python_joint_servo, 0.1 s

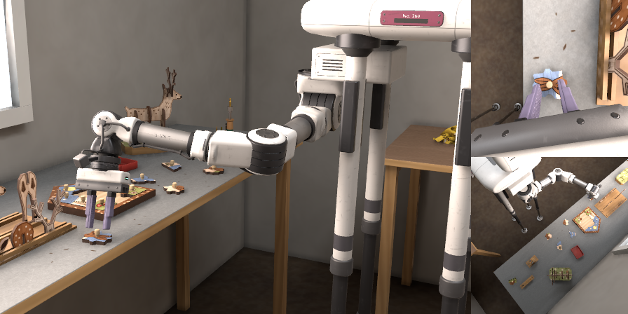R joints -93 83 81 83 120 98 -88, 577 547 887, -8 35 -93, 97 22 0, 30. Torso joints 607. Base. Camera -262 1586 1385, 42 -87 -25, -90 -43 1
arm.servo_j([-1.632, 1.451, 1.412, 1.440, 2.086, 1.705, -1.535])
arm.gripper.move(0.030)
torso.move(0.607)
base.move(0.000, 0.000, 0.000)

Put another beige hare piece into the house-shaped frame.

arm.servo_j([-1.634, 1.440, 1.422, 1.434, 2.096, 1.689, -1.532])
